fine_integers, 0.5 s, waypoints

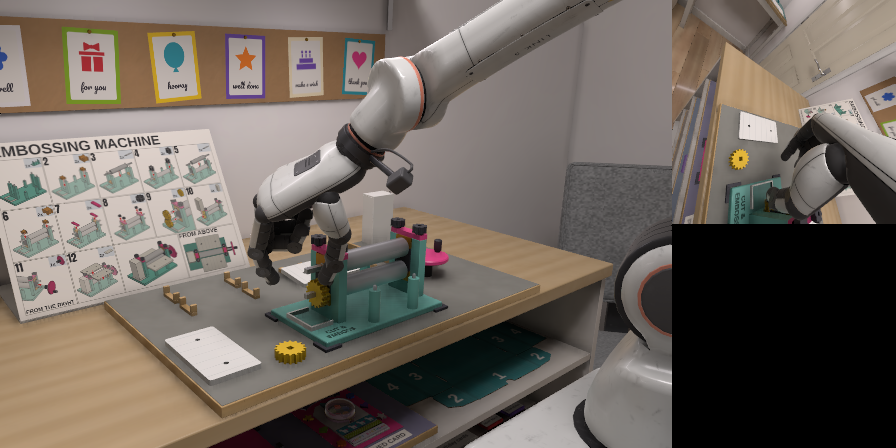R 490 170 122, 25 -20 -95, 62 79 -1, 32, tips 21 29 177, 22 103 178, 9 62 105, -14 57 93, -30 55 85. Base. Camera -160 634 415, 75 -61 -27, -63 -78 2
48974,17016,12163,9213,26747,-1632,3219,2131,2906,17690,2179,10339,17793,883,6171,10507,-1363,5670,9345,-3037,5548,8468,0,0,0

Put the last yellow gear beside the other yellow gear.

47505,18902,10661,3277,31369,-93,3203,2137,2846,17611,2166,10256,17785,879,6172,10519,-1370,5617,9267,-2992,5470,8406,6,-24,-4
